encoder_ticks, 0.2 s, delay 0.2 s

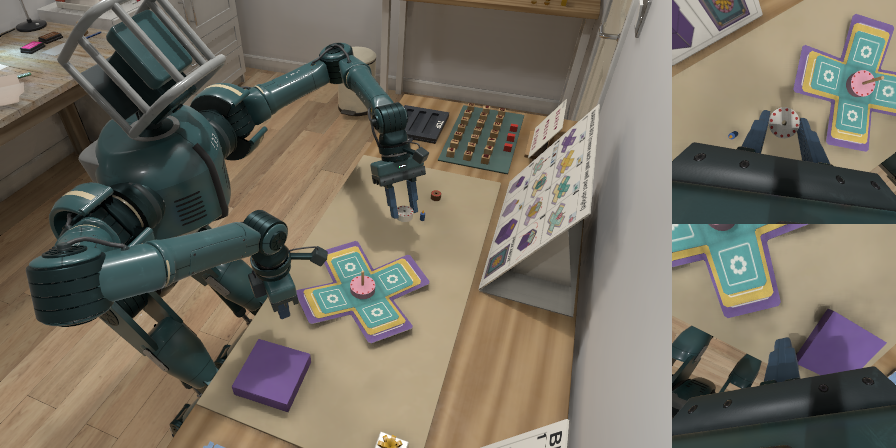R joints 129 39 -124 124 -69 66 27, 367 -142 79, 4 4 -100, 71 -71 -1, 0. L joints 111 57 -106 108 -81 64 5, 498 204 102, 29 -29 -91, -70 -71 0, 39. Torso joints 262. Base. Camera 724 -663 837, -31 69 -66, 92 39 -3
3516,2497,638,3456,1259,2802,2354,0,3308,2695,841,3272,1128,2774,2101,39,262,0,0,2048

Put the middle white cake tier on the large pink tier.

3518,2498,639,3455,1260,2803,2353,0,3324,2539,843,3305,1092,2745,2300,37,261,0,0,2048
